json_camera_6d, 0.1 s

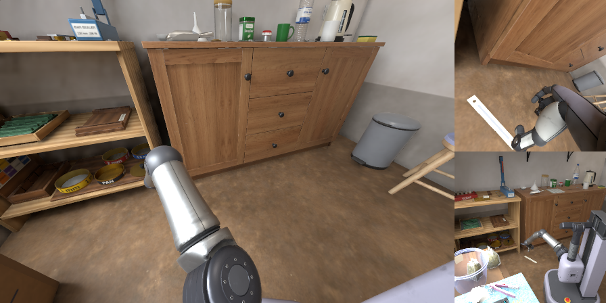R -251 217 795, 0 82 58, 66 -43 61, 32, tips 13 8 94, 13 70 95, 5 36 62, -8 34 55. Base. Head -86 35. Camera 795, 0 -81 -58
{"arm": {"position": [-0.251, 0.217, 0.795], "rotation": [-0.748, -0.383, 0.541, 0.663, -0.433, 0.610], "gripper": 0.032, "thumb": [0.013, 0.008, 0.094], "index": [0.013, 0.070, 0.095], "middle": [0.005, 0.036, 0.062], "ring": [-0.008, 0.034, 0.055]}, "base": [0.000, 0.000, 0.000], "head": [-1.501, 0.619]}

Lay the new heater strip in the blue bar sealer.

{"arm": {"position": [-0.245, 0.269, 0.834], "rotation": [-0.744, -0.389, 0.543, 0.668, -0.434, 0.604], "gripper": 0.022, "thumb": [0.013, 0.016, 0.091], "index": [0.013, 0.064, 0.093], "middle": [0.005, 0.036, 0.062], "ring": [-0.008, 0.034, 0.055]}, "base": [0.000, 0.000, 0.000], "head": [-1.501, 0.619]}
